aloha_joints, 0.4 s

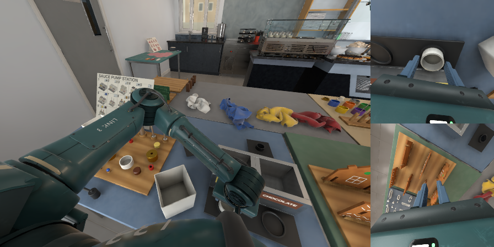R joints 129 69 -103 81 -80 115 -117, 423 -471 352, 1 0 -100, 77 64 0, 24. L joints 89 1 -108 112 71 -76 103, 305 -65 47, 18 -4 -98, 22 98 0, 63. Torso joints 358. Base. Camera 111 26 518, 74 24 -63, 30 -95 0
[1.546, 0.017, -1.892, 1.958, 1.232, -1.323, 1.798, 0.57, 2.246, 1.205, -1.799, 1.418, -1.397, 1.999, -2.036, 0.21, 0.358, 0.000, 0.000, 0.000]

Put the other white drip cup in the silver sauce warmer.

[1.563, 0.024, -1.872, 1.973, 1.253, -1.337, 1.796, 0.60, 2.247, 1.205, -1.799, 1.419, -1.397, 1.999, -2.035, 0.21, 0.358, 0.000, 0.000, 0.000]
